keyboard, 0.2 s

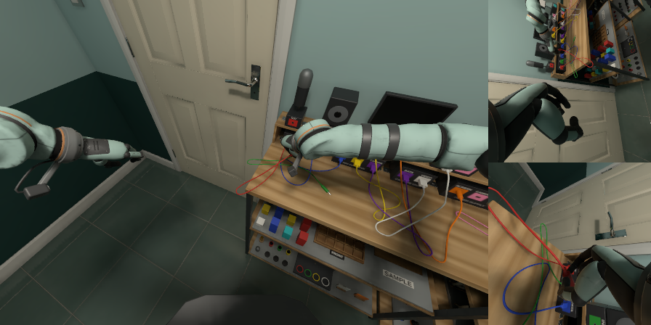R 162 430 413, 37 90 22, -52 1 85, 4, tips 15 27 90, 15 49 92, 5 37 53. L -292 339 298, -17 90 40, -93 -1 -37, 10, tips 14 -23 90, 15 -56 91, 6 -37 62. Base. Head 0 41. Camera 1365, 0 75 66, 100 0 0

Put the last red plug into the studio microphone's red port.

R> a6 r4 w21 k1 q11 x4
